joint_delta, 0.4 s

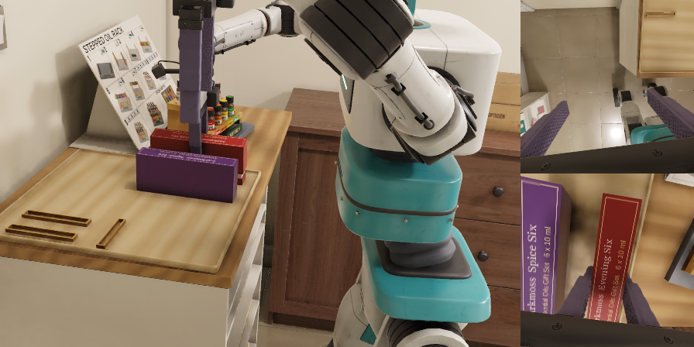R joints 90 55 -95 109 -95 92 62, 428 -288 71, -2 -14 -99, -13 -98 14, 41. L joints 140 48 -103 101 -53 108 -125, 370 239 368, 0 0 -100, 0 -100 0, 128. Torso joints 381. Base. Camera 267 1065 631, 1 -91 -41, -100 -4 6

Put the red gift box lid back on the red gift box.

R480555516506517442453487 B500500500
